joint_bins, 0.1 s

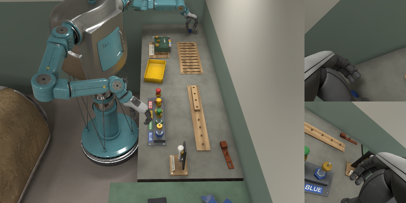R joints 84 67 -92 116 51 -56 55, 495 -288 184, 0 1 -100, 99 11 0, 40, tips 16 19 124, 24 74 125, 6 74 125. L joints -19 57 35 70 43 -53 30, 293 764 83, 0 -1 -100, -52 -86 0, 43, tips 15 -18 124, 24 -75 126, 7 -76 125. Torso joints 358. Base. Camera 967 -984 1139, -36 61 -71, 87 50 -1

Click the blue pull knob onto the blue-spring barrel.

133 132 120 120 132 136 125 106 128 128 128 128 128 128 128 128 128 140 131 120 106 131 135 122 114 128 128 128 128 128 128 128 128 128 128 128 128 128
